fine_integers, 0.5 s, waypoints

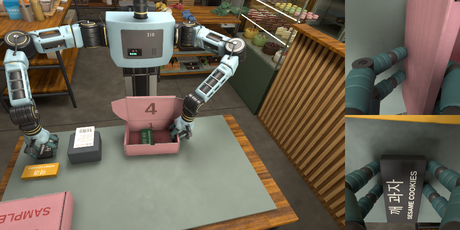R 429 -465 27, -4 0 -100, 1 -100 0, 57, tips 19 -34 131, 19 39 131, -19 36 131, -19 -35 131. L 454 119 34, -2 -22 -98, -8 -97 22, 5, tips 18 21 130, 19 0 128, -19 -2 129, -19 20 130. Base. Camera 1072 -106 776, -71 21 -67, 22 97 7
42887,-46483,2745,-31399,-181,587,5681,1862,-3427,13104,1857,3875,13144,-1857,3555,13113,-1857,-3546,13105,45429,11927,3411,29162,-1184,-151,518,1828,2098,13021,1857,-41,12793,-1857,-163,12883,-1857,1987,13007,0,0,0

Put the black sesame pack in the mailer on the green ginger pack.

42901,-46551,4487,-31389,-180,587,3760,1863,-2915,13118,1857,3465,13151,-1857,3098,13120,-1857,-3059,13118,45428,11943,3427,29154,-1181,-170,0,1830,1608,12878,1857,608,12451,-1857,656,12456,-1857,1105,12709,-4,12,-2
